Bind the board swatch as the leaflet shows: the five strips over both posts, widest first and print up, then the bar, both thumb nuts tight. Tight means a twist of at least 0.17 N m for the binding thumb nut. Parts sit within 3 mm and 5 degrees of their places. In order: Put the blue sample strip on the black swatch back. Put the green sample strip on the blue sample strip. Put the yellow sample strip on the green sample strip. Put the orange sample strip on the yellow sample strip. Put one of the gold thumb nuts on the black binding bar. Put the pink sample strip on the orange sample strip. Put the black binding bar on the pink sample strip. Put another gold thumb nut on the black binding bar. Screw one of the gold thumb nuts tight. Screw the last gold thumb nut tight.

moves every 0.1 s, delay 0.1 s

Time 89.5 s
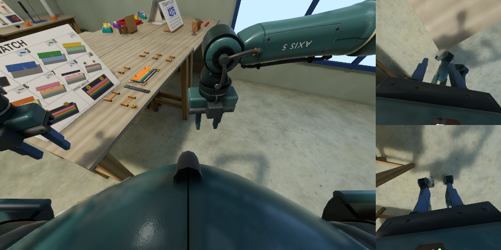C551 R512577310500600500600500508042e586512304 L411574288500600500590500543050e363536233 E500552

B497509496
B496510495
B496512495
B496513494
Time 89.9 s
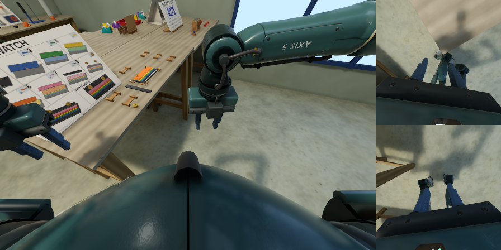C551 R512577310500600500600500508042e586512304 L411574289500600500590500543050e363536233 E500552

B496514494
B495516493
B495517493
B494519492
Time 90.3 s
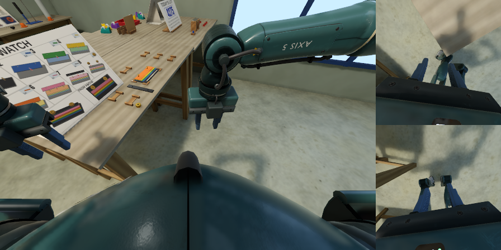C551 R512577310500600500600500508042e586512304 L411574289500600500590500543050e363536233 E500552

B494520492
B493521491
B493522490
B493523490
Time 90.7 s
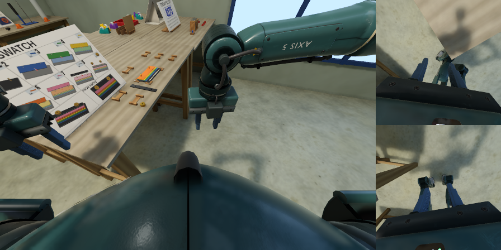C551 R512577310500600500600500508042e586512304 L411574289500600500590500543050e363536233 E500552

B493524490
B492526489
B491527488
B491527488
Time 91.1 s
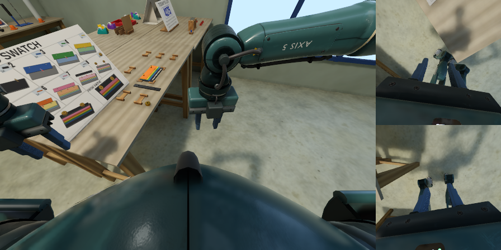C551 R512577310500600500600500508042e586512304 L411574288500600500590500543050e363536233 E500552

B491529488
B491530487
B491531487
B490531486
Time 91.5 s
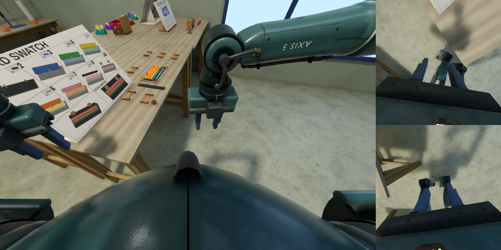C551 R512577310500600500600500508042e586512304 L411574289500600500590500543050e363536233 E500552

B490532486
B490534485
B489535485
B489535485
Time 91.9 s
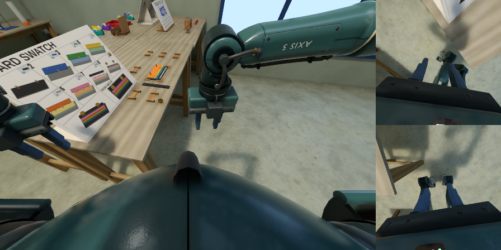C551 R512577310500600500600500508042e586512304 L411574289500600500590500543050e363536233 E500552

B489536485
B489537484
B488537484
B488537484
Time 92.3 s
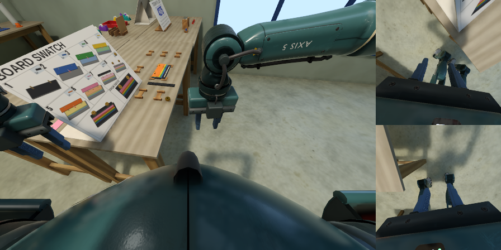C551 R512577310500600500600500508042e586512304 L411574288500600500590500543050e363536233 E500552

B488538484
B489539483
B488539483
B488540483
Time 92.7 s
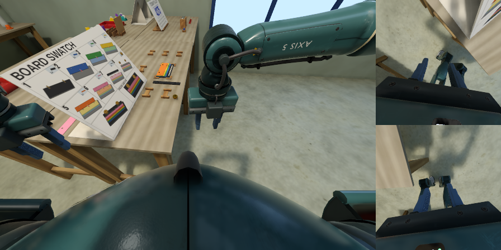C551 R512577310500600500600500508042e586512304 L411574289500600500590500543050e363536233 E500552

B488540483
B488541483
B487542482
B487542482
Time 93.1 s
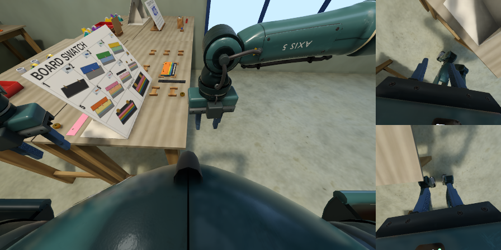C551 R512577310500600500600500508042e586512304 L411574288500600500590500543050e363536233 E500552

B487541482
B487541482
B487542482
B487542482
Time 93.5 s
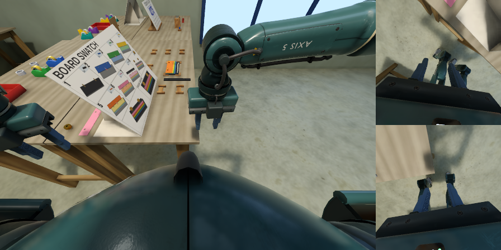C551 R512577310500600500600500508042e586512304 L411574288500600500590500543050e363536233 E500552

B488541482
B488541482
B487542482
B487542482
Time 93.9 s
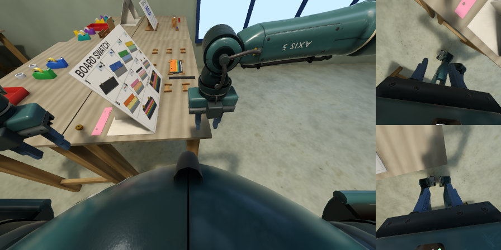C551 R512577310500600500600500508042e586512304 L411574289500600500590500543050e363536233 E500552

B487542482
B488541483
B488541483
B487541482
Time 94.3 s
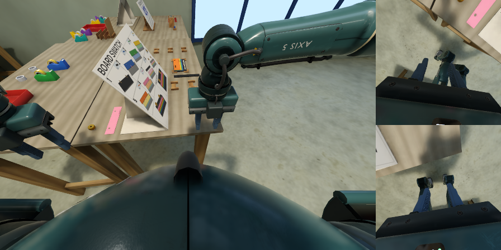C551 R512577310500600500600500508042e586512304 L411574289500600500590500543050e363536233 E500552

B487540483
B488540483
B488539483
B488539483
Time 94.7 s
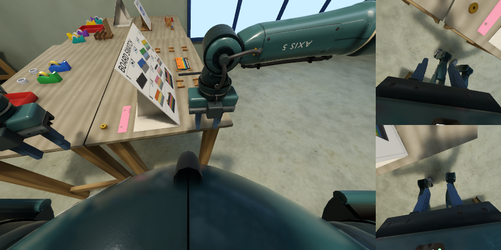C551 R512577310500600500600500508042e586512305 L411574289500600500590500543050e363536233 E500552

B488539483
B489538484
B489537484
B489536484
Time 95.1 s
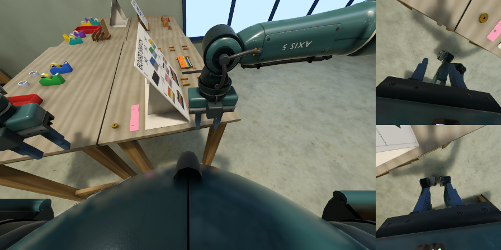C551 R512577310500600500600500508042e586512304 L411574289500600500590500543050e363536233 E500552

B489536484
B489535485
B489535486
B489534486
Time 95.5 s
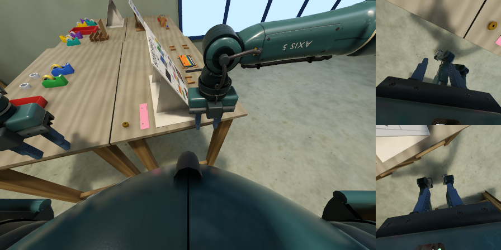C551 R512577310500600500600500508042e586512304 L411574289500600500590500543050e363536233 E500552

B490532486
B490531486
B491531487
B491529487
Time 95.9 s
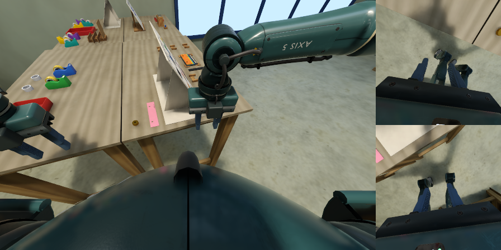C551 R512577310500600500600500508042e586512304 L411574289500600500590500543050e363536233 E500552

B491528488
B491528488
B492527489
B492526489
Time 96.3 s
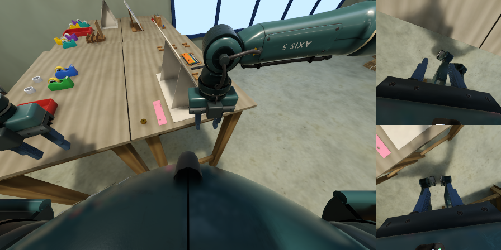C551 R512577310500600500600500508042e586512304 L411574289500600500590500543050e363536233 E500552

B492524489
B493523490
B494522491
B494521491
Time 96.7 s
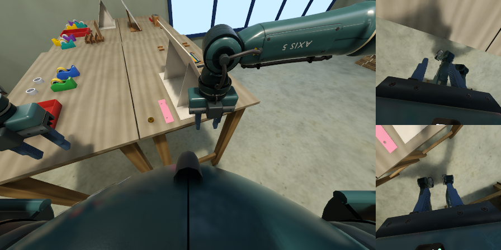C551 R512577310500600500600500508042e586512304 L411574289500600500590500543050e363536233 E500552

B494519491
B494518492
B494517493
B495516494
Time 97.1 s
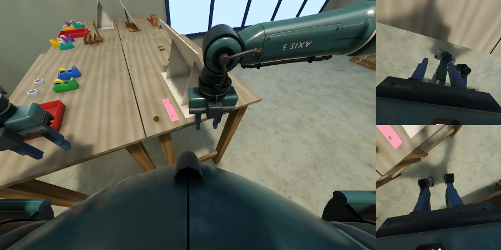C551 R512577310500600500600500508042e586512304 L411574289500600500590500543050e363536233 E500552

B495514494
B496513494
B496512495
B497510496
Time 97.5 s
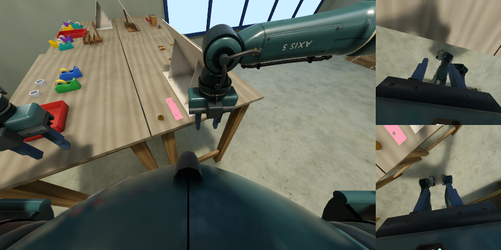C551 R512577310500600500600500508042e586512304 L411574289500600500590500543050e363536233 E500552

B497509496
B498507496
B498506497
B499505498
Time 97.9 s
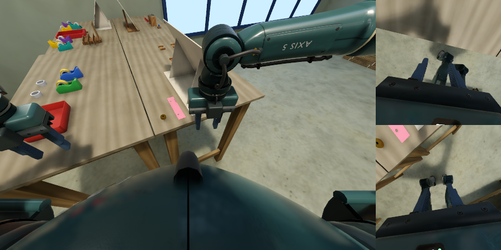C551 R512577310500600500600500508042e586512304 L411574289500600500590500543050e363536233 E500552

B499503499
B499502499
hold
hold
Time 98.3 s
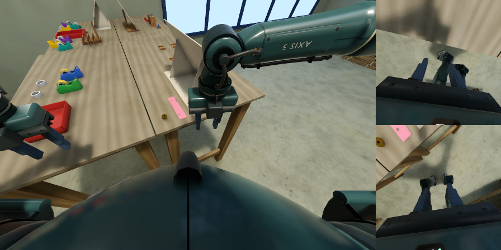C551 R512577310500600500600500508042e586512304 L411574289500600500590500543050e363536233 E500552

hold
R492503507500499500500
R483505515500498500500
R473508523500497500500
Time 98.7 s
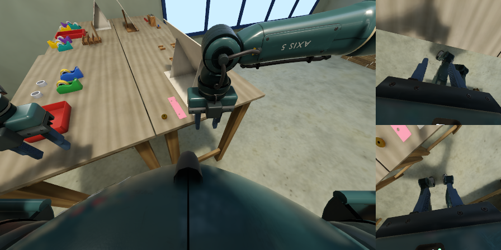C551 R511577311500600500600500509042e585513305 L411574289500600500590500543050e363536233 E500552

R468510528500496500500
R464512532500494500500
R461512534500493500500
R461512534501493500500
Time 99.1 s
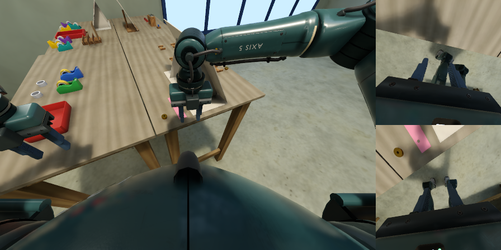C551 R497581322501600500599499515042e571517311 L411574289500600500590500543050e363536233 E500552

R461513534501493501500
R464514532501494501500
R468515528501495501500
R475518522501496500500
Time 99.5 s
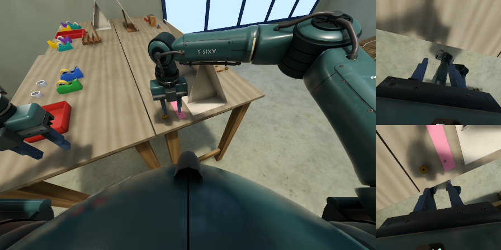C551 R481587336500600499597500525042e552523314 L411574289500600500590500543050e363536233 E500552

R482519516
R490518509
R496515504
R499509501
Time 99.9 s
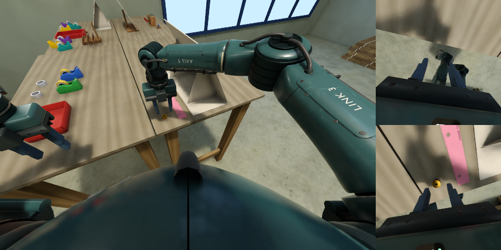C551 R473594343501600500596500528042e541530313 L411574289500600500590500543050e363536233 E500552

hold
hold
hold
R500500500500499500500
R500500500
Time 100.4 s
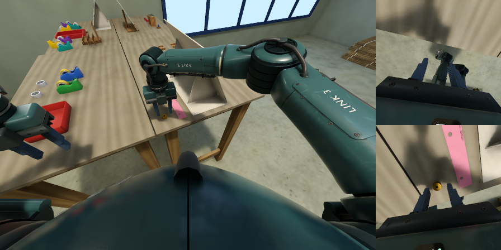C551 R472597344500600500596500528042e540531313 L411574289500600500590500543050e363536233 E500552

hold
hold
R499507500
R499513499
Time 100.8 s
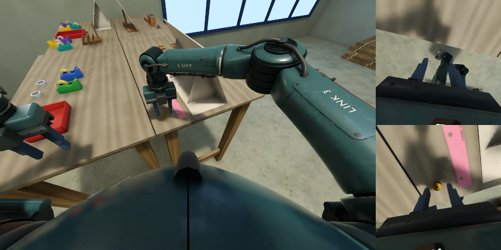C551 R472597344500600500596500529042e540531313 L411574289500600500590500543050e363536233 E500552

R499516499
R499515499
R499511499
R499507500
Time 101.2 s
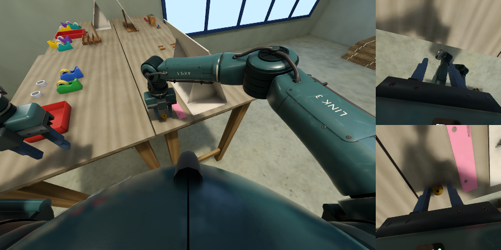C551 R472603343500600500596500529042e539534313 L411574289500600500590500543050e363536233 E500552

hold
R500502500
hold
R500502500500500500473
hold
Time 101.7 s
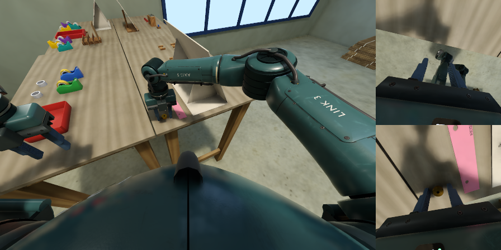C551 R471604343500600500596500529042e539535313 L411574289500600500590500543050e363536233 E500552

hold
hold
hold
hold
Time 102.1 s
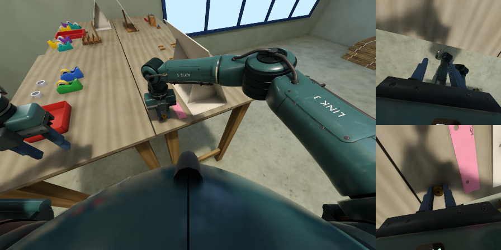C551 R471604343500600500596500529023e539535313 L411574289500600500590500543050e363536233 E500552

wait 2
R501491500 L508502508500500500495
R504478499e507484500 L517503518
R514468496e518476502 L526505527
R525467491 L532506532
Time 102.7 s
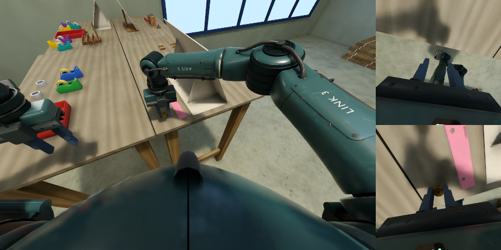C551 R473598343500600500596500529023e540532313 L415575294500600500590500543045e363535240 E500552

R537471486 L537507536
R545479482499501500500 L539508538
R550486480 L539507539
R551491480 L538507538
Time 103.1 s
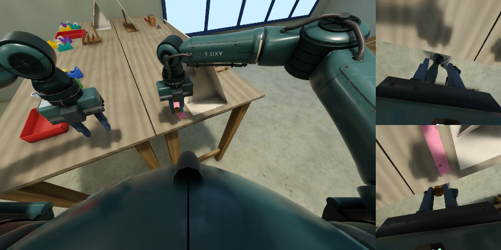C551 R489587336500600501596500528023e558523314 L431578310500600499590501543045e368534265 E500552

R551493481 L538507538
R552493483e552492483 L539508539e533499545
R554494485e551494479 L539508539e535498541
R555494487e550497476 L539507540
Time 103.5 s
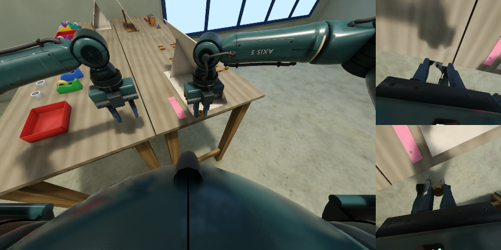C551 R512584329500600501596500528023e581519309 L448581326500600499590501543045e381534287 E500552

R555494489e550500472 L539507540
R555495492e547502469 L539508539
R556495494499501500500e543504466 L538508540
R556494495 L537507539
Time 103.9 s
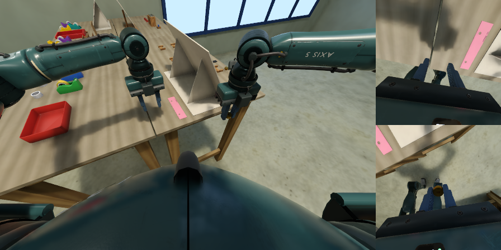C551 R535582325500600500596500528023e602519297 L465585343500600499590501543045e399534303 E500552

R555494497 L535509537
R556495499 L532511534
R555495501 L525515527501499500500
R552494502 L518517519
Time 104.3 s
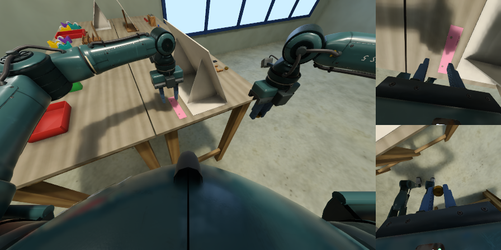C551 R559579324499600500596501527023e618523280 L479589358500600499590501544045e419536312 E500552

R546495501e516505471 L509517512
R540496501e512503476 L503515505
R532497501 L500509502
R524498500 L500503501
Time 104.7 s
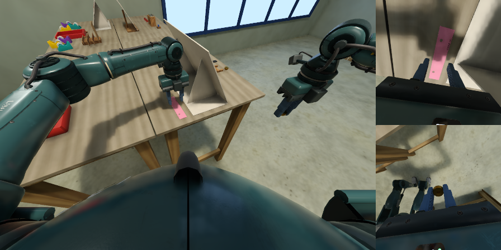C551 R578577325499600500596501527023e626526267 L483596362500600499590501544045e427540314 E500552

R513499500
hold
hold
R500500500
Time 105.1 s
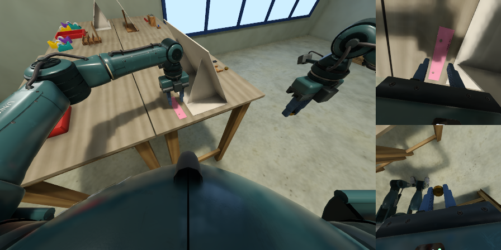C551 R583577325500600500596500527023e628527264 L483596362500600500590500544045e427540314 E500552

hold
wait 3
L500507500500500500505
L500514500
L501516500
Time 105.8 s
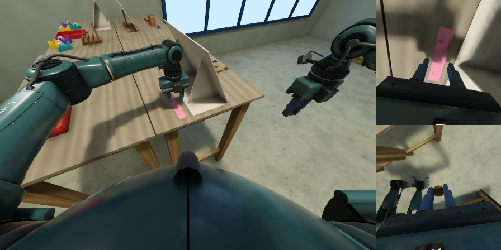C551 R583577325500600500596500527023e628527264 L483598362500600500590500544050e427541314 E500552

L502514500500501499500
L501511500
L500508500
hold
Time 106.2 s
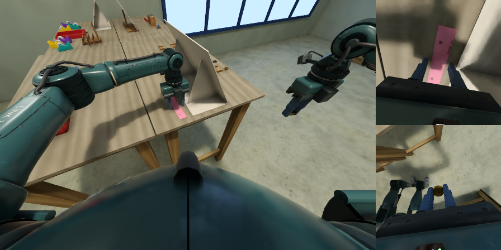C551 R583577325500600500596500527023e628527264 L484604362500600500590500544050e427544313 E500552

hold
hold
L500501500500500500477
hold
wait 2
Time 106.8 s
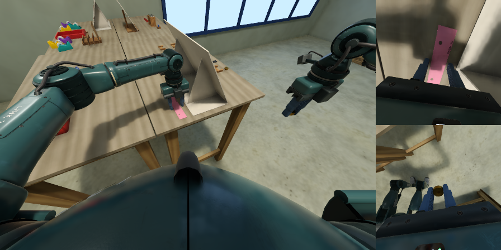C551 R583577325500600500596500527023e628527264 L484604363500600500590500544041e427544313 E500552

hold
hold
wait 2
L500490500
L498478498
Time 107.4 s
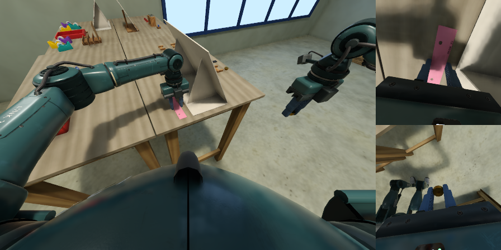C551 R583577325500600500596500527023e628527264 L484604362500600500590500543035e427544313 E500552

L491468493500501500500e485480498
L483465485500503500500e476480496
L472470476500506500500e463486491
L464481469499509500500e454493484
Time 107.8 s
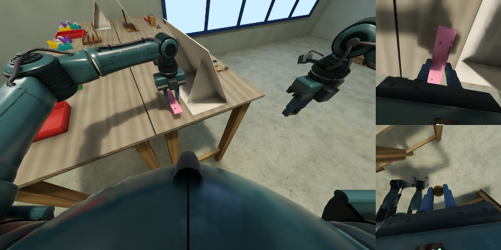C551 R583576325500600500596500527023e627527264 L479590358500600501591499541035e421537312 E500552

L460489465499511500500e452496480
L459494464499512500500e452497475
R500500500 L459495463499512500500
L459496464499513501500
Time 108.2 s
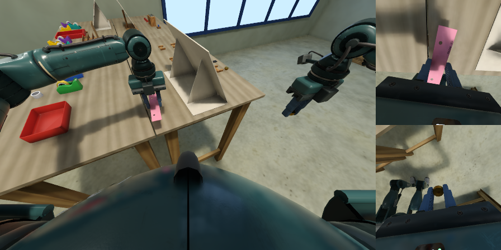C551 R583577325500600500596500527023e628527264 L462586343501600501597499525035e401535304 E500552

L459495464499514501500
L459495463499515500500
L459496463499515500500
L458496464499515500500
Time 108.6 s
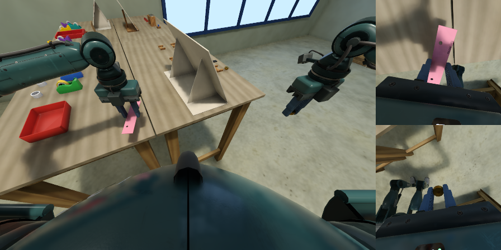C551 R583576325500600500596500527023e628527264 L444583327501600500600499505035e383535289 E500552

L458496464499514500500
L459496464499514500500
L459495464500514501500
L459495464500513501500
